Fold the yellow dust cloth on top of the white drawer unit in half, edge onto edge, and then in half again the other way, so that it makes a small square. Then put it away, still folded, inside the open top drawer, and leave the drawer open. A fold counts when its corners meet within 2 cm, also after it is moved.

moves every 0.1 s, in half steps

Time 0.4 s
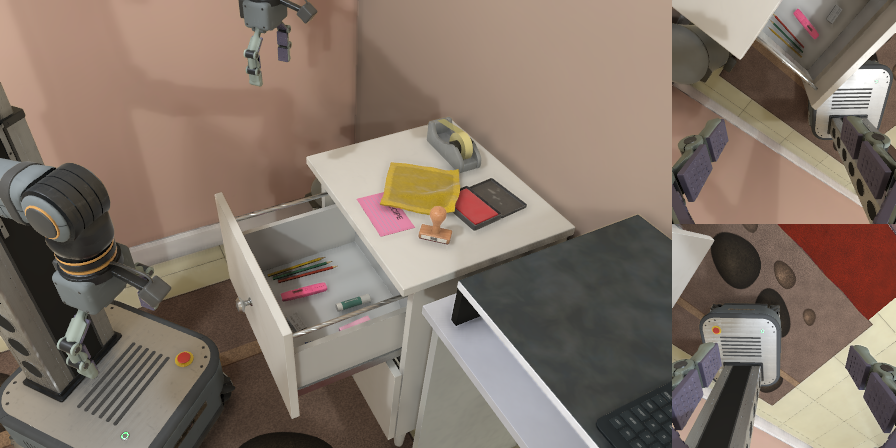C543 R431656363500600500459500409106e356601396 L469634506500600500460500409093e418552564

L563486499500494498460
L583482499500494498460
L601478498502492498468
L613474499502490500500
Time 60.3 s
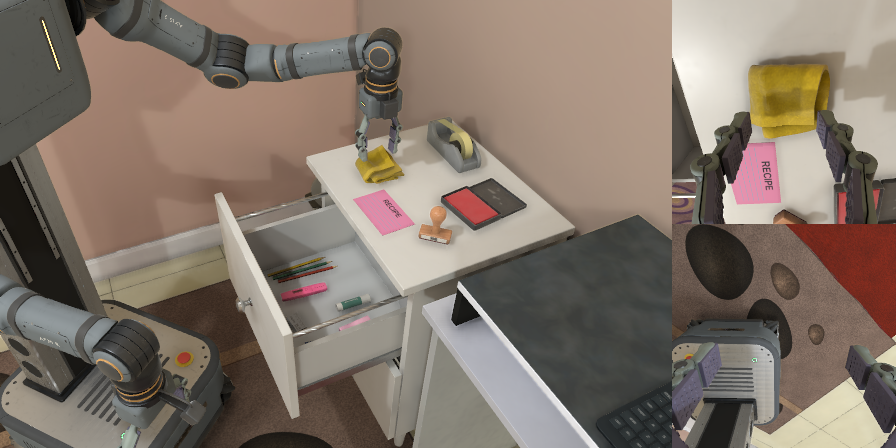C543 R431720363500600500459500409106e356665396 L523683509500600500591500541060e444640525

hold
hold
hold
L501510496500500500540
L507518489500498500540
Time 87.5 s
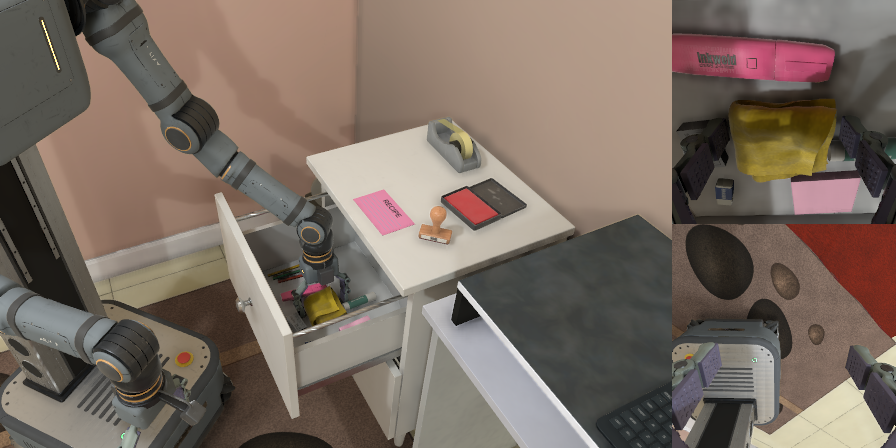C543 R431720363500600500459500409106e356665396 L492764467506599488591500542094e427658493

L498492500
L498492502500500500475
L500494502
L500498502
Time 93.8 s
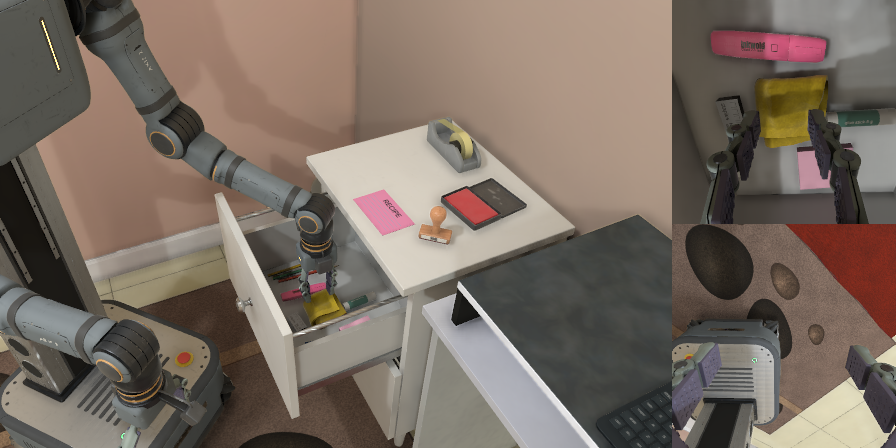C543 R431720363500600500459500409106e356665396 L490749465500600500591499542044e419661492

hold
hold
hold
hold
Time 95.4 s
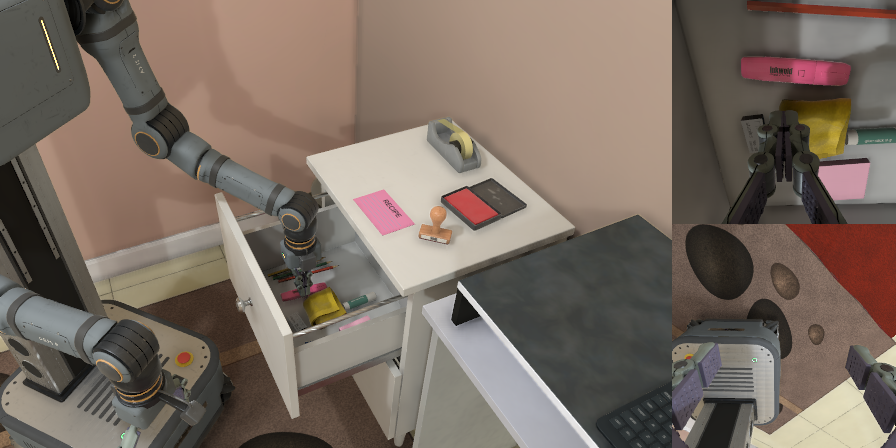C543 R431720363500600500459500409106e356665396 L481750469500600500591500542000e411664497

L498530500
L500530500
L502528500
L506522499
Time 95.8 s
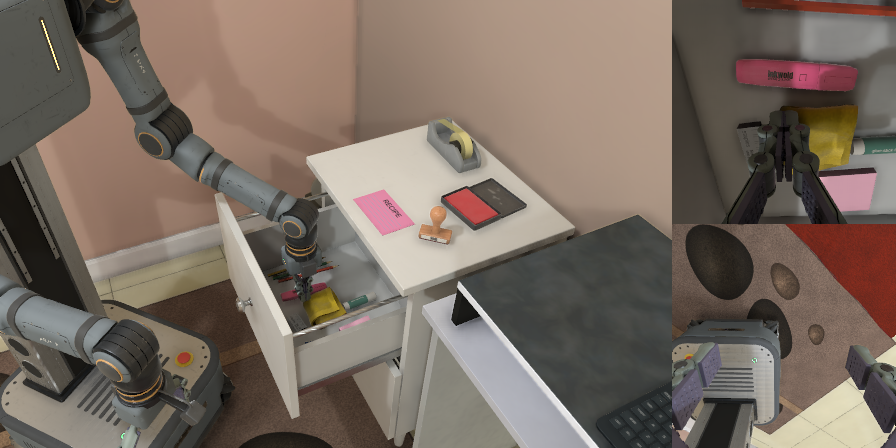C543 R431720363500600500459500409106e356665396 L481755469500600500591500542000e413663495

L508516497
L512510496
L514508496
L512508498
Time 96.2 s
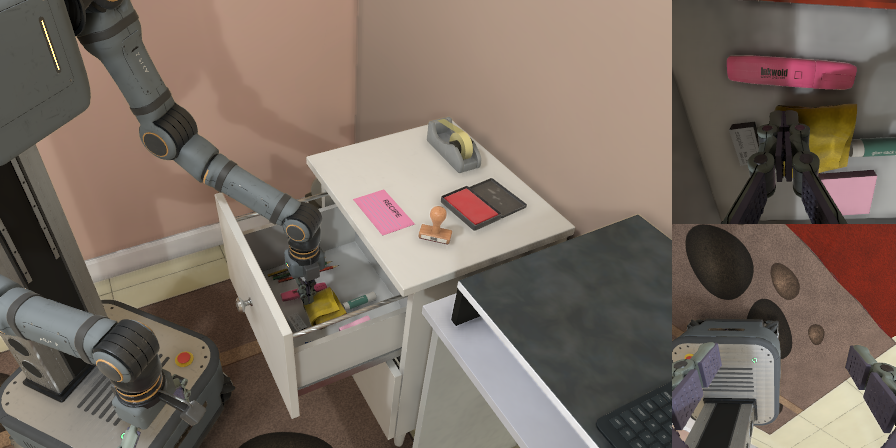C543 R431720363500600500459500409106e356665396 L483757468500600500591500542000e416662494

L510510499
L508512499
hold
L502504498
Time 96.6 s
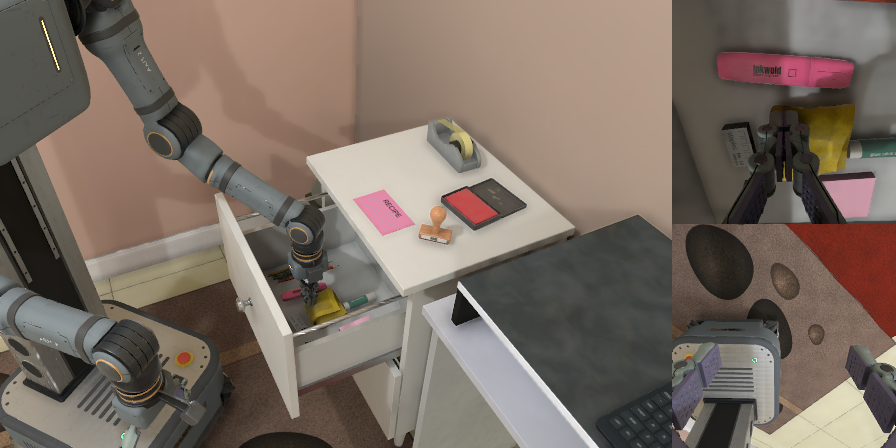C543 R431720363500600500459500409106e356665396 L484758468500600500591500542000e418662493

L500490498
L498476500
L498464500
L500462500500500500540
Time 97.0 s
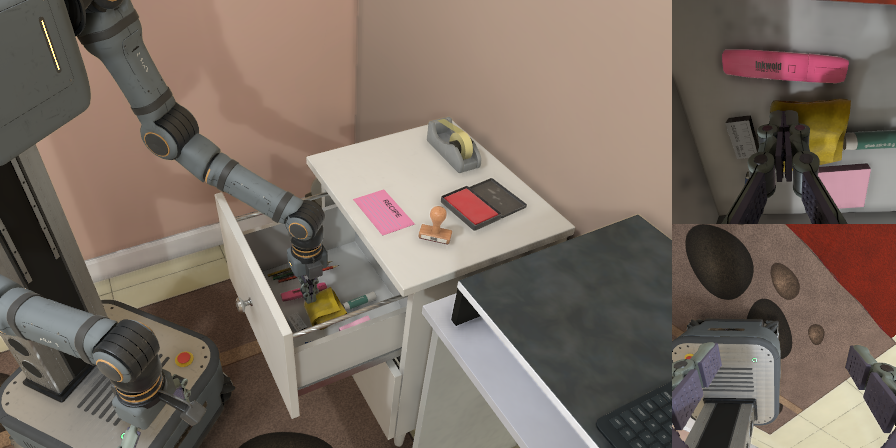C543 R431720363500600500459500409106e356665396 L484754468500600500591499542000e416662494

L507470493500500500540
L516478486500500500540
L525484476500500500540
L528484472500500500540
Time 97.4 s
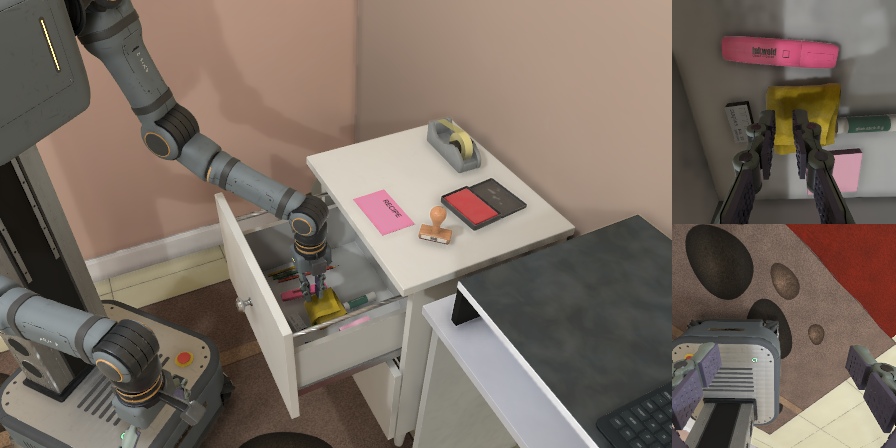C543 R431720363500600500459500409106e356665396 L487750466501600500591499542016e417662493

L526486472
L523488477
L514492486
hold
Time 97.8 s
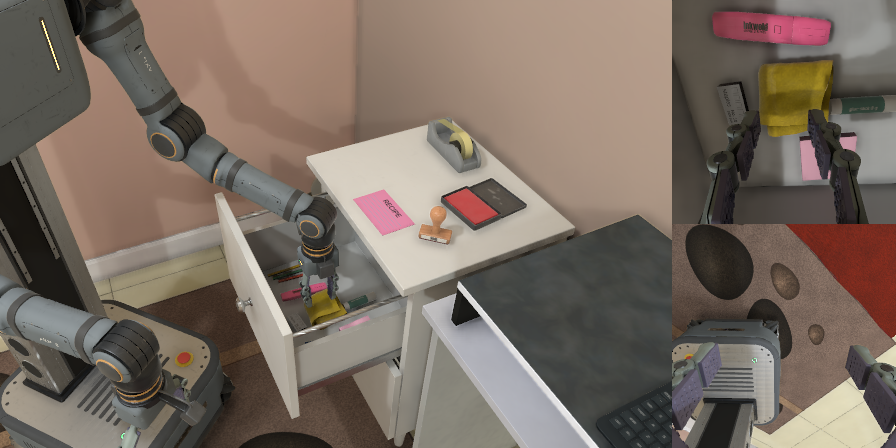C543 R431720363500600500459500409106e356665396 L491748462500600500591500542044e421660490

hold
hold
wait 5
L496488501500498500506
L494474499
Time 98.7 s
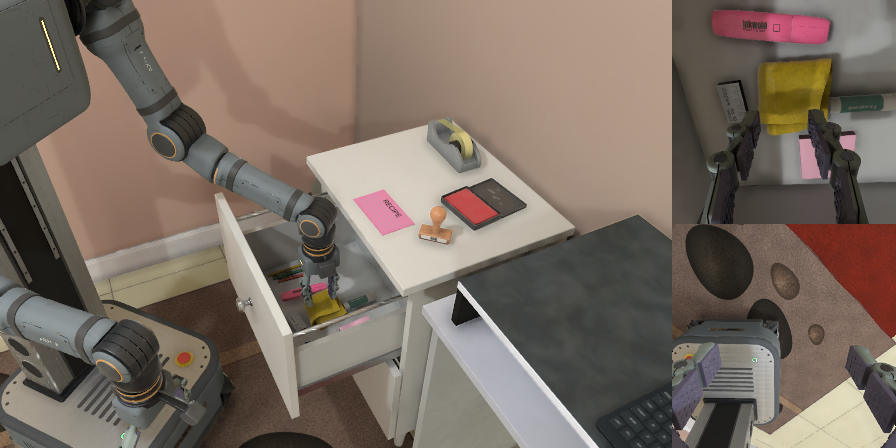C543 R431720363500600500459500409106e356665396 L491748462500600500591499542044e421660490

L489454495
L485438494
L481418491
L477402491498500500500
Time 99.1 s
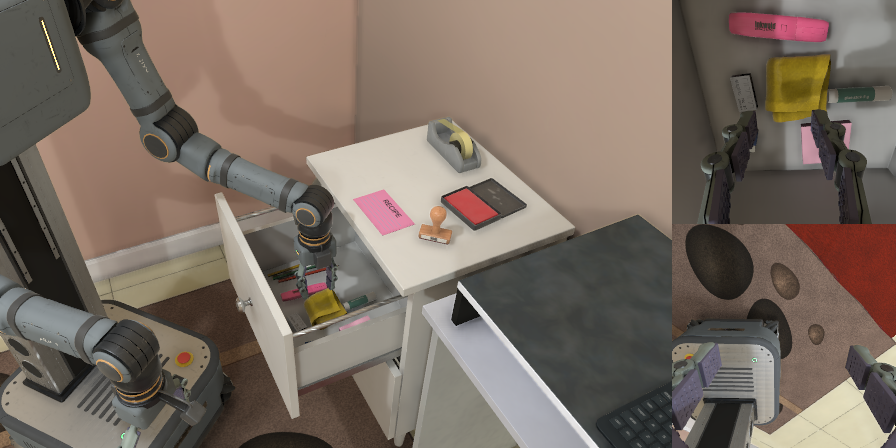C543 R431720363500600500459500409106e356665396 L489738461501600500591499542050e416662492

L477388491496500501500
L479380493494500501500
L485374494492500499500
L492374499490500497500
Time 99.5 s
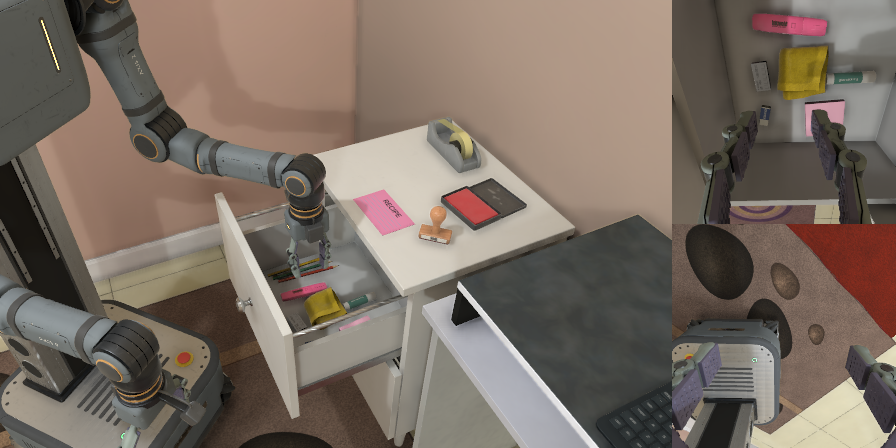C543 R431720363500600500459500409106e356665396 L486719460502600497591500542050e410664494

L496378501487500496500
L496386503487500496500
L496400501490500497500
L498416502492500497500
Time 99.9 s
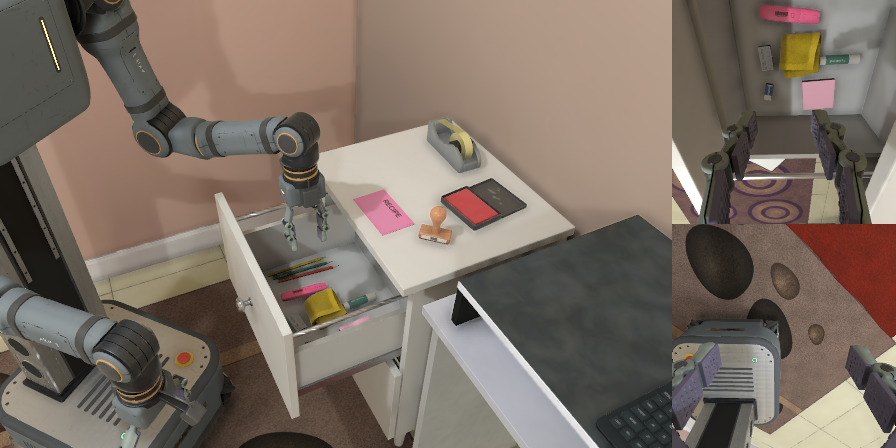C543 R431720363500600500459500409106e356665396 L485700460505599490591500542050e411664498

L498436500494500497500
L498454500
L498474500
L498488500498500500500
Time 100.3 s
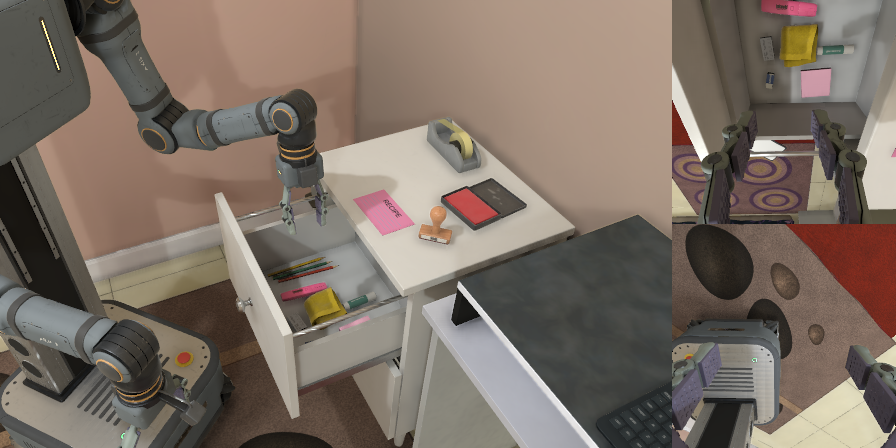C543 R431720363500600500459500409106e356665396 L485691460506599488591500542050e413663500

hold
hold
hold
hold
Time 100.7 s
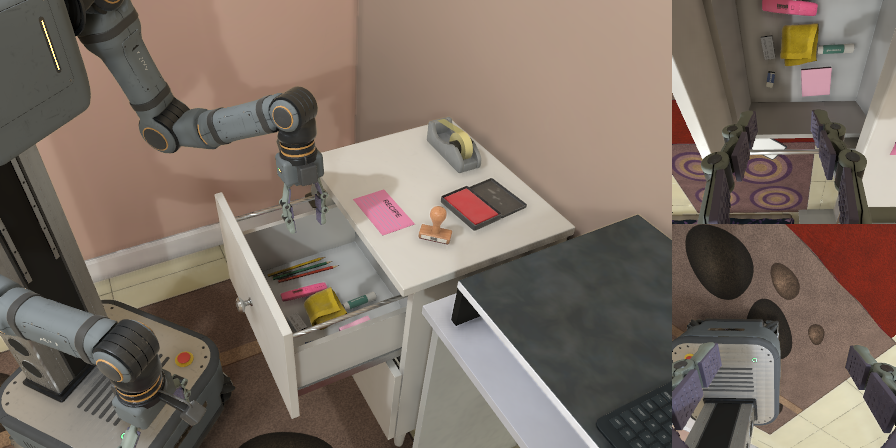C543 R431720363500600500459500409106e356665396 L485690460506599487591500542050e413663501

hold
hold
L500500500
hold
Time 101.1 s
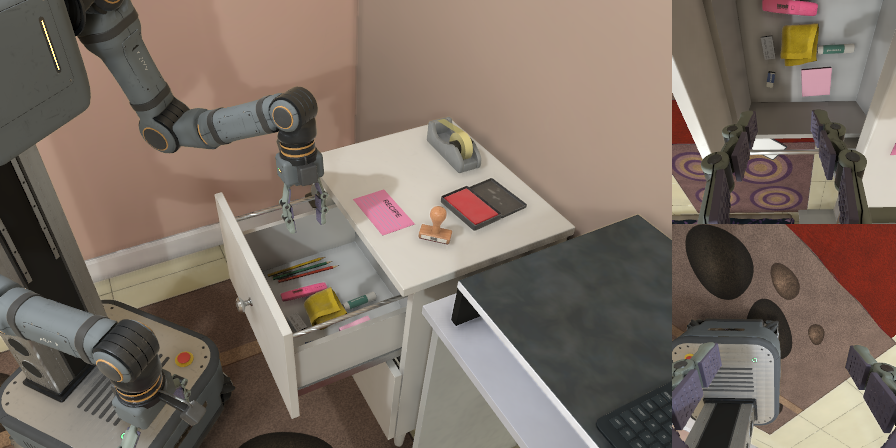C543 R431720363500600500459500409106e356665396 L485690460506599487591500542050e413663501

hold
hold
hold
hold
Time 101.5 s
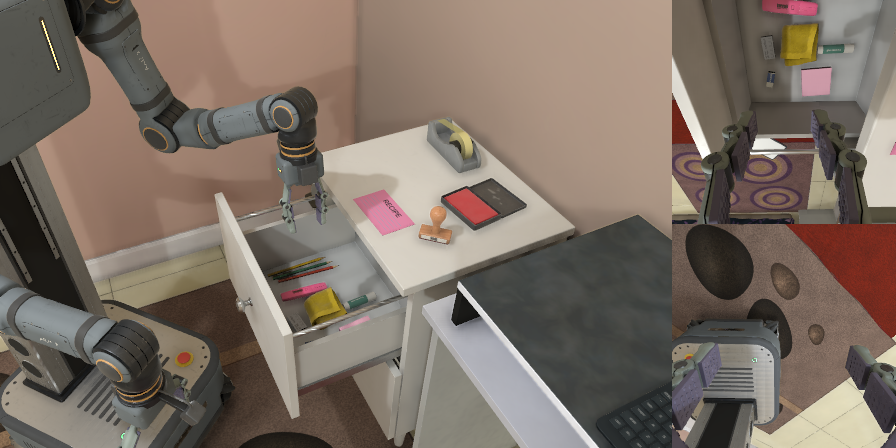C543 R431720363500600500459500409106e356665396 L485690460506599487591500542050e414663501

done
